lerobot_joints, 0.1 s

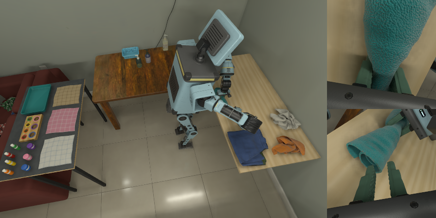R joints 106 49 -147 109 19 24 151, 345 -157 881, 0 84 -54, 42 49 76, 21. L joints 100 6 -129 103 -103 51 13, 332 14 819, 1 -4 -100, -100 -1 -1, 24. Torso joints 503. Base. Camera -337 -923 2207, 5 55 -83, 99 -15 -4
{"right_j1.pos": 105.5, "right_j2.pos": 49.3, "right_j3.pos": -146.7, "right_j4.pos": 108.9, "right_j5.pos": 19.1, "right_j6.pos": 24.4, "right_j7.pos": 150.6, "right_grip.pos": 19, "left_j1.pos": 99.5, "left_j2.pos": 6.1, "left_j3.pos": -128.6, "left_j4.pos": 103.0, "left_j5.pos": -103.5, "left_j6.pos": 50.7, "left_j7.pos": 13.0, "left_grip.pos": 21, "t1.pos": 503.0, "forward.pos": 0.0, "left.pos": 0.0, "turn_left.pos": 0.0}

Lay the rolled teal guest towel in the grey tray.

{"right_j1.pos": 105.5, "right_j2.pos": 49.2, "right_j3.pos": -146.7, "right_j4.pos": 108.9, "right_j5.pos": 19.1, "right_j6.pos": 24.4, "right_j7.pos": 150.6, "right_grip.pos": 19, "left_j1.pos": 100.2, "left_j2.pos": 6.5, "left_j3.pos": -128.2, "left_j4.pos": 103.6, "left_j5.pos": -102.9, "left_j6.pos": 51.1, "left_j7.pos": 12.8, "left_grip.pos": 17, "t1.pos": 503.0, "forward.pos": -0.1, "left.pos": -0.1, "turn_left.pos": 0.0}
